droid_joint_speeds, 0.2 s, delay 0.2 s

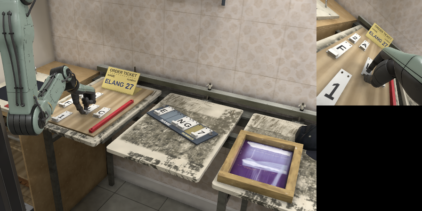R joints -76 -15 113 -17 -62 29, 193 381 32, 3 4 -100, 63 78 5, 0, tips 20 42 148, 22 69 150, 8 53 85, -13 49 75. Torso joints 726. Base. Camera 294 -1087 800, 15 87 -46, 99 -16 1

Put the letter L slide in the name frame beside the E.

[0.01, 0.02, 0.18, 0.03, -0.19, -0.07, 1.00, 0.000, 0.000, 0.000, 0.000, 0.000, 0.000, 0.000, 0.001, -0.018, 0.000, 0.005, -0.010, 0.000, 0.000, 0.000, 0.00]
